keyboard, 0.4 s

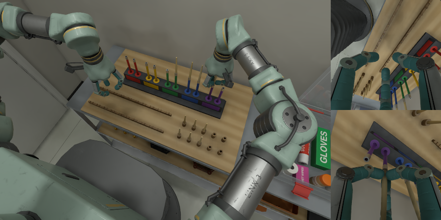R 167 581 421, 0 100 2, -94 -1 33, 4, tips 0 -12 132, 8 4 131, -8 5 131. L -222 534 378, 0 100 0, -58 0 81, 30, tips 0 23 146, 20 -12 147, -20 -12 147. Base. Camera 1565, -3 89 46, 100 4 0

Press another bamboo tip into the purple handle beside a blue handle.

R> f3 x4
